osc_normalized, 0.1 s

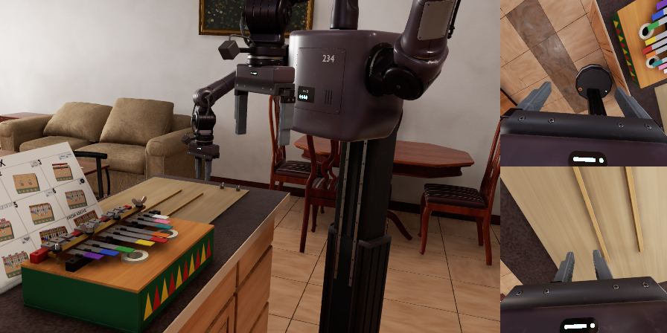R 116 -541 109, 0 0 -100, 27 -96 0, 32. L 477 185 410, 0 0 -100, 0 -100 0, 110. Base. Camera 1019 810 548, -62 -75 -24, -78 63 5

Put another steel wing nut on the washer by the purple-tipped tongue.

[-0.123, -0.082, -0.035, -0.004, 0.003, 0.079, 0.42, 0.000, 0.000, 0.000, 0.000, 0.000, 0.000, -1.00, 0.000, 0.000, 0.000]
